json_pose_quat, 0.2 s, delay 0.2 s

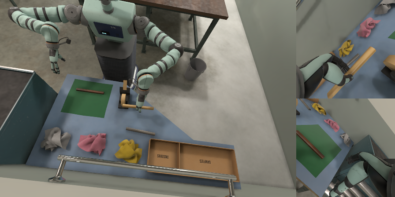R 472 -235 147, 0 0 -100, 100 0 0, 81, tips 13 -10 103, 18 89 104, 3 90 105. L 652 290 126, -6 -1 -100, -100 -3 6, 13, tips 14 -29 103, 17 -54 104, 3 -54 105. Base. Camera 961 297 875, -44 5 -90, -12 99 11
{"right": {"position": [0.472, -0.235, 0.147], "rotation": [0.001, -0.706, -0.708, 0.001], "gripper": 0.081, "thumb": [0.013, -0.010, 0.103], "index": [0.018, 0.089, 0.104], "middle": [0.003, 0.090, 0.105]}, "left": {"position": [0.652, 0.290, 0.126], "rotation": [0.024, 0.718, -0.695, -0.020], "gripper": 0.013, "thumb": [0.014, -0.029, 0.103], "index": [0.017, -0.054, 0.104], "middle": [0.003, -0.054, 0.105]}, "base": [0.000, 0.000, 0.000]}

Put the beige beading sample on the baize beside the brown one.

{"left": {"position": [0.653, 0.211, 0.132], "rotation": [0.051, 0.717, -0.694, -0.048], "gripper": 0.000, "thumb": [0.015, -0.042, 0.099], "index": [0.017, -0.045, 0.102], "middle": [0.003, -0.051, 0.103]}}
